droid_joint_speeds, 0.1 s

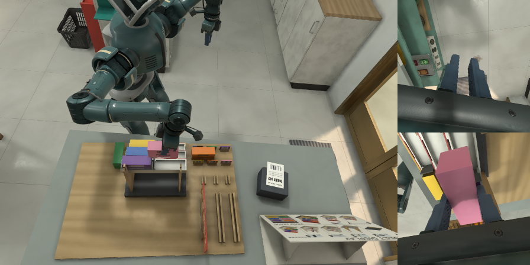R joints 140 59 -127 88 -69 113 -6, 407 -414 299, -22 -12 -97, 47 -89 1, 38. L joints 133 49 -94 122 -51 99 -100, 300 169 321, -1 -1 -100, -8 100 -1, 16. Torso joints 428. Base. Camera 651 -786 1086, -18 52 -84, 89 44 9

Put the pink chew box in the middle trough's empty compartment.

[-0.21, -0.09, -0.03, 0.45, 0.15, -0.41, 0.46, 1.00, 0.01, -0.01, 0.00, -0.01, 0.01, 0.01, 0.00, 0.86, -0.004, 0.000, 0.000, 0.00]
